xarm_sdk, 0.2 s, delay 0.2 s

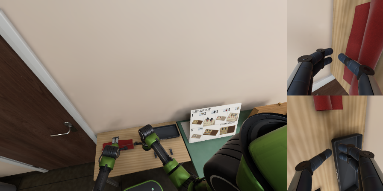R 411 -127 927, 40 -6 -92, 91 -13 40, 14, tips 0 -16 145, 12 15 146, -12 15 146. L 484 78 928, 80 -12 -59, -59 9 -81, 12, tips 0 15 146, 12 -13 147, -12 -13 146. Base. Camera 106 -22 1828, 63 -19 -75, -29 -96 0
right.set_servo_cartesian([410.8, -126.6, 927.0, 156.4, 0.0, 81.7])
right.set_gripper_position(92)
right.move_thumb(0.0, -15.8, 145.4)
right.move_index(11.5, 15.0, 146.2)
right.move_middle(-11.5, 14.9, 146.2)
left.set_servo_cartesian([483.5, 78.0, 927.7, -126.3, 0.2, -98.8])
left.set_gripper_position(78)
left.move_thumb(0.0, 15.5, 145.8)
left.move_index(11.5, -13.3, 147.0)
left.move_middle(-11.5, -13.2, 146.2)
base.move(0.0, 0.0, 0.0)

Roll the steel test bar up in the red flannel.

right.set_servo_cartesian([411.9, -126.5, 926.5, 156.4, 0.0, 81.7])
right.set_gripper_position(91)
right.move_thumb(0.0, -15.9, 145.5)
right.move_index(11.5, 14.8, 146.3)
right.move_middle(-11.5, 14.6, 146.0)
left.set_servo_cartesian([473.7, 79.5, 927.7, -126.2, 0.2, -98.8])
left.set_gripper_position(76)
left.move_thumb(0.0, 14.5, 145.8)
left.move_index(11.5, -12.8, 147.3)
left.move_middle(-11.5, -13.9, 146.2)
base.move(0.1, 0.0, 0.0)
